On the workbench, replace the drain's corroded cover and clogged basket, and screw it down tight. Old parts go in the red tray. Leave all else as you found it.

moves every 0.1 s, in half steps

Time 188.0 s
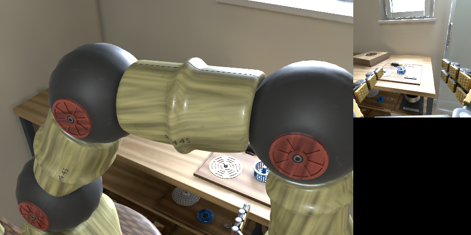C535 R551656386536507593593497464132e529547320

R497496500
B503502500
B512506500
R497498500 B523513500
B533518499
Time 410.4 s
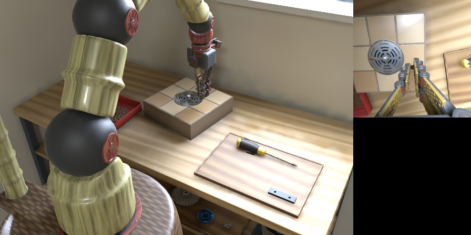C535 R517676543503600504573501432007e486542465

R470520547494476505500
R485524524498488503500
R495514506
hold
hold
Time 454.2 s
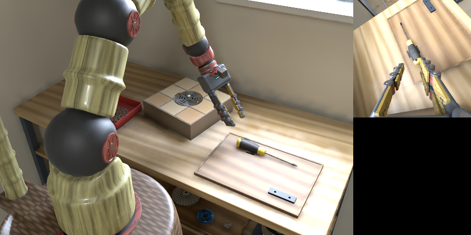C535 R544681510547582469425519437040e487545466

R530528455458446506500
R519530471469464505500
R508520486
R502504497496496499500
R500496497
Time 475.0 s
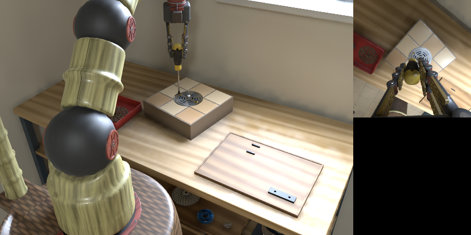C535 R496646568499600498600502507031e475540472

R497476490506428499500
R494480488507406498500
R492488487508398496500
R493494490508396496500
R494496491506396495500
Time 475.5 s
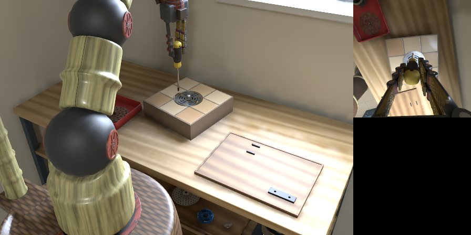C535 R494643567500600503572498569031e474534468

R496494492505396494500
R496494492506396492500
R496494492506396489500
R496494489506398489500
R496494489504398488500
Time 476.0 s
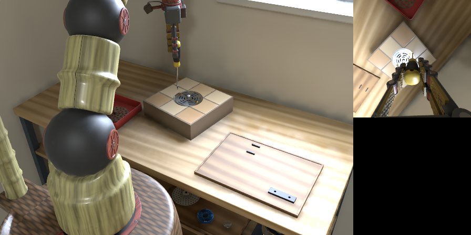C535 R493643565502600509480491598031e472530464

R496496492505396486500
R495496494503396485500
R494496491505396484500
R494494491503398482500
R496496489504398481500
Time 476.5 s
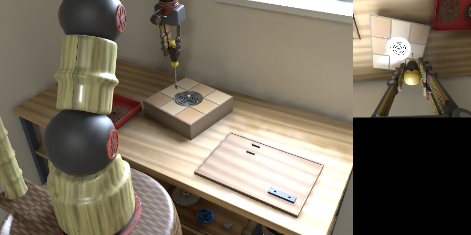C535 R492643564504599515410497543031e471526460

R496494492503398480500
R496496492503396480500
R496496492502398477500
R496500489502398477500
R493498490502398474500
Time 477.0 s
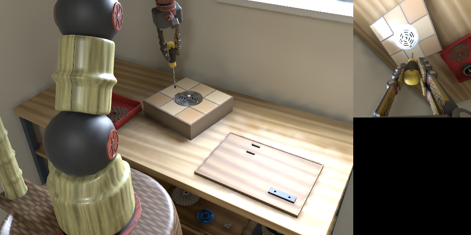C535 R490644562505598522412515455031e470523457

R494498491502400474500
R494504491500404473500
R496506492501412476500
R498504493500444483500
R501498496502478494500
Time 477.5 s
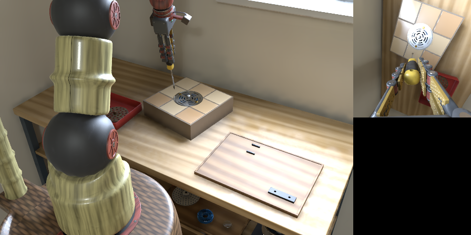C535 R489645561507596527471527408031e468522455

hold
hold
R511498488
R521500478502498501500
R527500473
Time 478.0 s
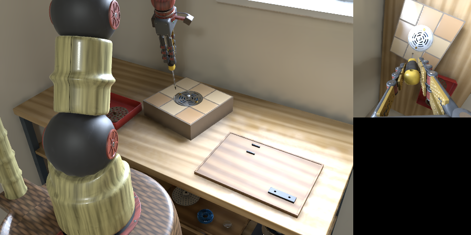C535 R491646560506596527473528408031e470521453

R527498473
R521500481
R512502487
R505502494
hold
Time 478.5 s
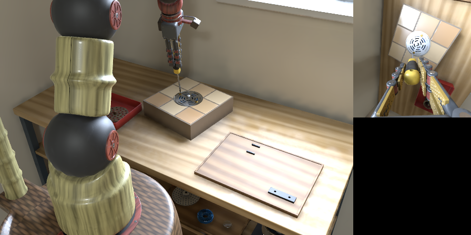C535 R495647556506596528473528408031e472520452

R500494497502500501500
hold
hold
hold
R501498496
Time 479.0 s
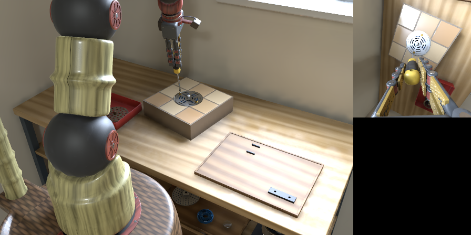C535 R495647556505596528473528408031e472520451

R501500496
R501502496
R500502497
R500502497
R500502497
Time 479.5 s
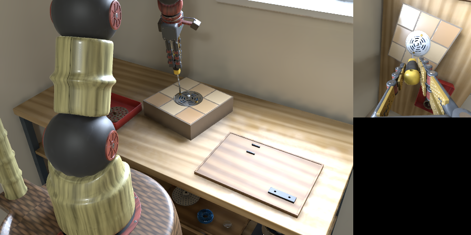C535 R495648556505596528473529408031e472520452

R500496497
hold
hold
hold
R501496496
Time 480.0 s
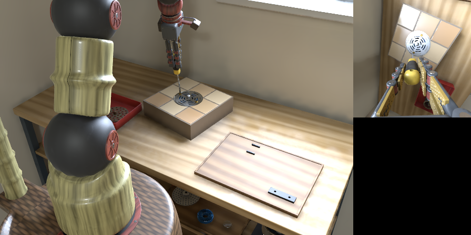C535 R495648556505596528473528408031e472520452

hold
R501496496
R499498494
R497498490
R497498488
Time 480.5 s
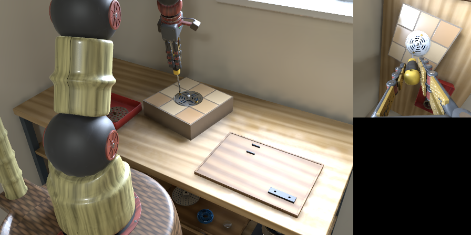C535 R495648555505596529473529408031e472520451

R498500489
R500500490
R498500489
R498498489
R499498492
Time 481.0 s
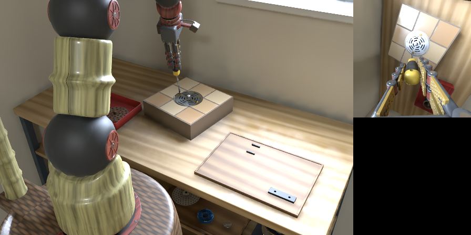C535 R494648554506595530473531409031e471519450

R501496498
R502496501
hold
hold
hold
